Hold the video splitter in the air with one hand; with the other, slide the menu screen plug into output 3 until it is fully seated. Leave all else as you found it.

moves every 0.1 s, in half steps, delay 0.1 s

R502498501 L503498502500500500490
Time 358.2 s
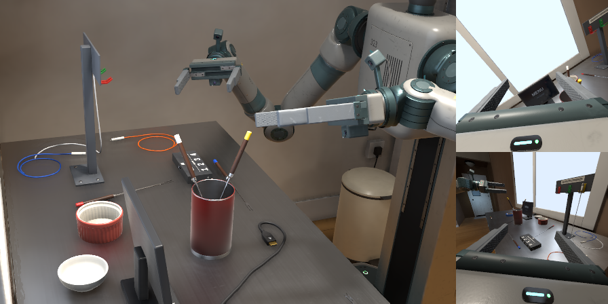C525 R492623607483507402403516518128e554682698 L523586469403507477482540590126e664593447

R498500499502500501500 L502502501504498498500
R495504494506498502495 L501508498509494494490
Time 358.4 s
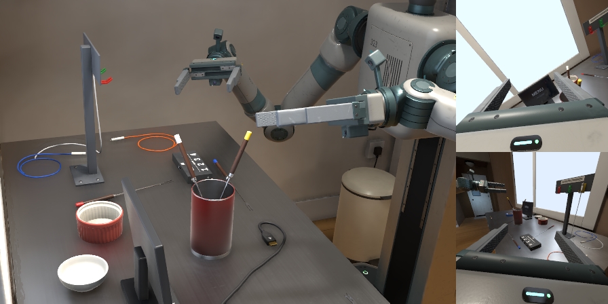C525 R492623606483507402403516518123e554682698 L523587469403508477482539590108e664593447

R490508487512496504500 L499516494520488490500
R484512478518496506500 L500524493528482486490
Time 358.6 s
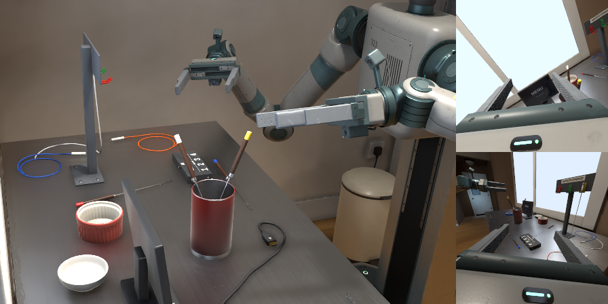C525 R491624606484510402403515517123e552681698 L523588469404510475480536591108e662596447

R481516475522494507500 L501534496533478483500
R481516473524494508495 L502540497536476480490
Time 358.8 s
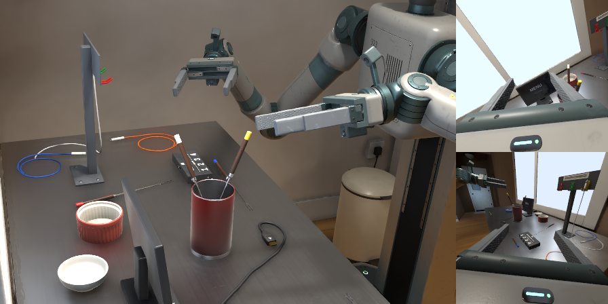C525 R489625603486516402402511516118e548679698 L523591468406519470475526593088e657602447

R481516475525492507500 L504544501536474480500
R481516475524492505500 L508544503536472480490
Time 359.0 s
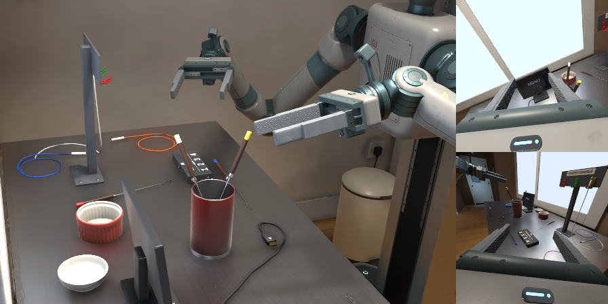C525 R488626601487521403402509515118e543676698 L523594467409525467471520594088e651607446

R483516477524492505500 L511546508536470480500
R484518478522492507496 L514550511535470481490
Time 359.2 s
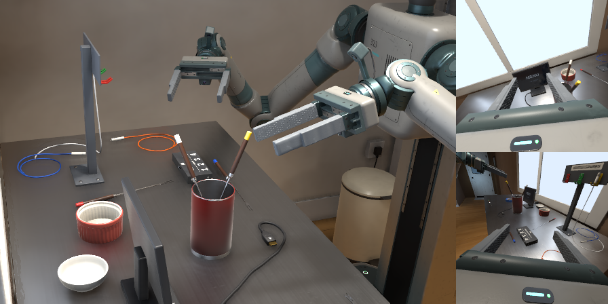C525 R487628599489527404401507513118e539673698 L524598468413534463465512593078e643611446

R484518478524492508500 L516552515533468480500
R487516477522490507497 L517554518532468481490
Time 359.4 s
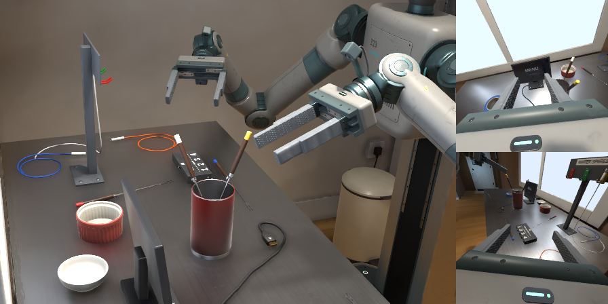C525 R485630596491535407401503511111e535670697 L525603469420544459456504590058e636614447

R489516479524490505500 L519556522532466481500
R487516480524488505500 L520560523532466484490
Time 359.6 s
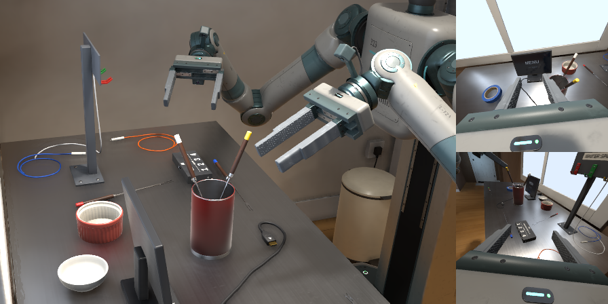C525 R484631595493539408400501509111e531667696 L526607470425549456450500587058e629616448

R489516482524488505500 L524562528531464486500e421516518
R491516483522488507495 L524564531529462485500e426504514
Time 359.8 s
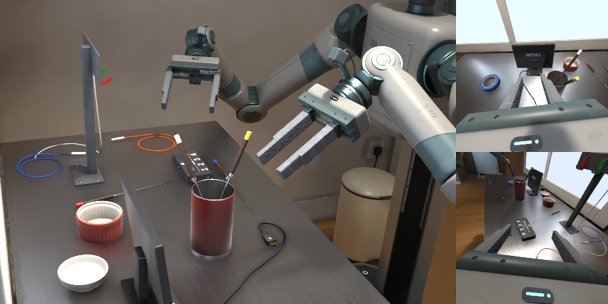C525 R483632593495545411400499505111e527664695 L528612472431556454442494581048e622618449

R492516484524488505500 L525562534528462486500e438478508
R492516484522488504500 L524562538527460485500e444446500
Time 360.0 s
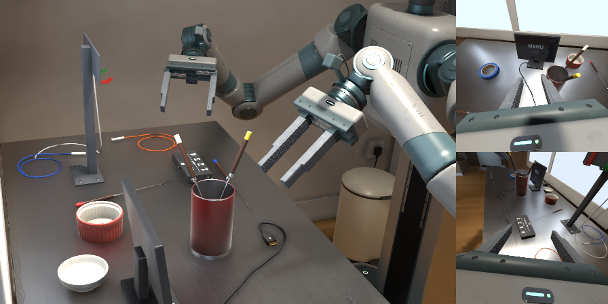C525 R482634591498552414400497501106e524661694 L530618475440564452431490572048e617617450

R492516484522486504500 L522560540525460487500e458418493
R494516485522486504496 L522560540524458488500e456404494
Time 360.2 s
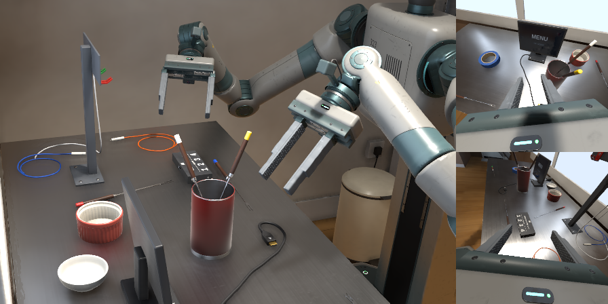C525 R481635590500555417400496498106e521658692 L531622478446568450425488565048e613612450

R495516486522486504500 L521558539524458488500e456406499
R497514488521486506497 L521558539524456488500e451416505
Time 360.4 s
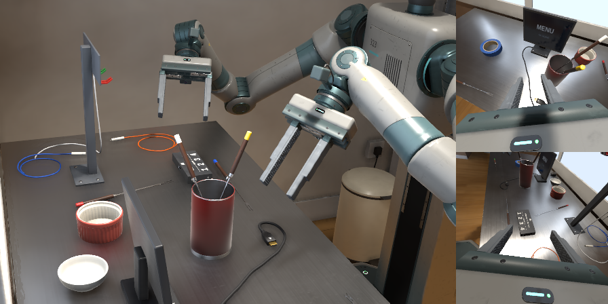C525 R481637589503562421400495492099e518655690 L533628481456574449416486552048e610604449

R497514488520486503500 L518554539523456490500e445430513
R497516490520484503500 L515552539522456491500e444442518
